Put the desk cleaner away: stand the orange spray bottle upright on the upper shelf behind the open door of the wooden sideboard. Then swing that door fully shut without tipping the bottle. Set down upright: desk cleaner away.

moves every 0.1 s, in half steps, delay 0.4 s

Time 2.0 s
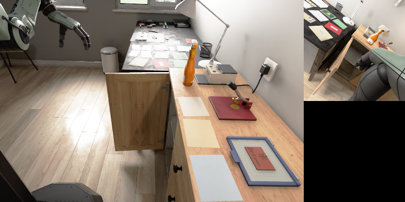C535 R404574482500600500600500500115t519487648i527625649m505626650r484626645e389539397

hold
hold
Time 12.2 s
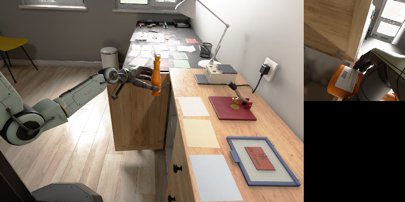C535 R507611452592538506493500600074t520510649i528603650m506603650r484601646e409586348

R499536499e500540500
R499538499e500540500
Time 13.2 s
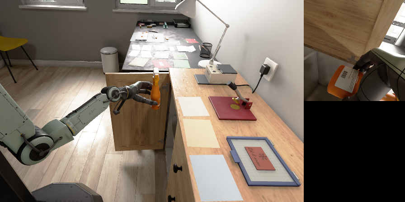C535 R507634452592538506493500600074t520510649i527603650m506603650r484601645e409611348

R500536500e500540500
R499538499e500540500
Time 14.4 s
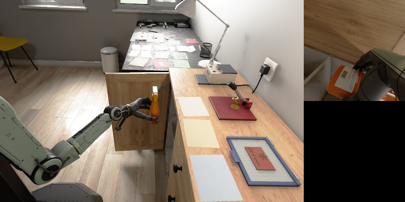C535 R507660452592538506493500600074t520510649i527603650m506603650r484601645e410635348

R500534500e500540500
R499526499e500540500
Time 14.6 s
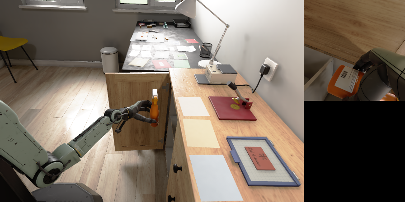C535 R507664452592538506493500600074t520510649i527603650m506603650r484601645e409640348

R499518499e500532500
R500510500e500518500
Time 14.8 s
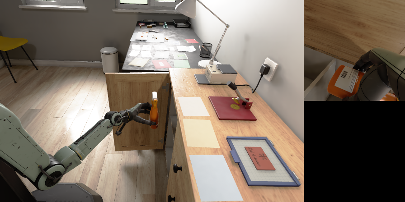C535 R507670452592538506493500600074t520510649i527603650m506603650r484601645e410646348

hold
hold
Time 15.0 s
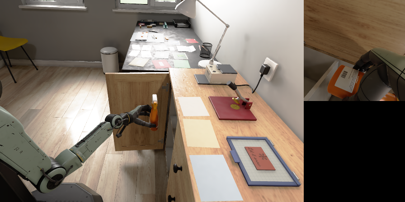C535 R507673452592538506493500600074t520510649i527603650m506603650r484601645e410649348

R511502495500502500500
R527506491500508500500
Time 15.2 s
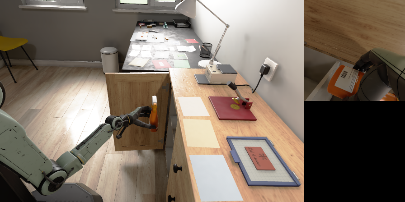C535 R507675452592538506493500600074t520510649i527603650m506603650r484601645e409653348

R547508485500514500500
R563510481500516500500
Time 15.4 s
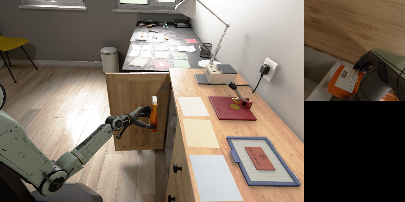C535 R507675452592538506493500600074t520510649i527603650m506603650r484601645e410653348

R578512480500518500500
R588514482500518500500
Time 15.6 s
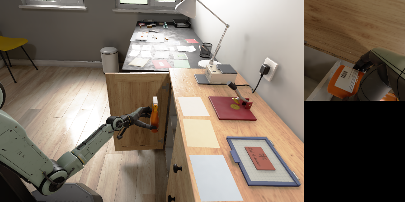C535 R510676451593538504496500600074t520510649i527603650m506603650r484601645e411653349

R594514484500518500500
R594514487500516500500
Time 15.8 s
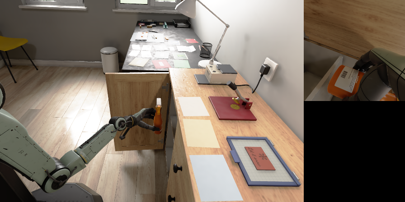C535 R517677449593538498502500600074t520510649i527603650m506603650r484601645e413652351

R593512490500512500500
R593514493500510500500
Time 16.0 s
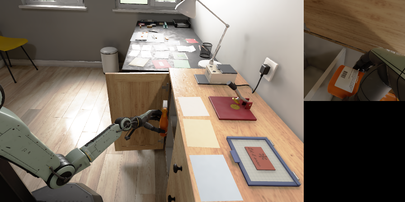C535 R527679446592538491509500600074t520510649i527603650m506603650r484601645e418651355

R588514496501510501500
R579514496501508501500
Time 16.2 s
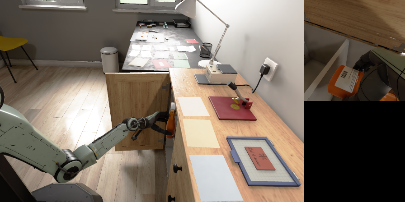C535 R535680445592538487514500599074t520510649i527603650m506603650r484601645e421650358

R561516497500506500500
R541522499500504500500
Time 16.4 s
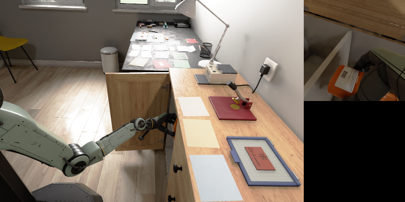C535 R548683444591538482520500598074t520510649i527603650m506603650r484601645e431645365

R521524499500502500500
R508522500
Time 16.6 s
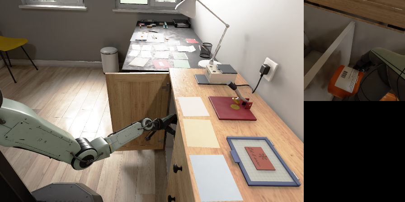C535 R558684443590538478523500597074t520510649i527603650m506603650r484601645e438641369

R500512500
R499504501
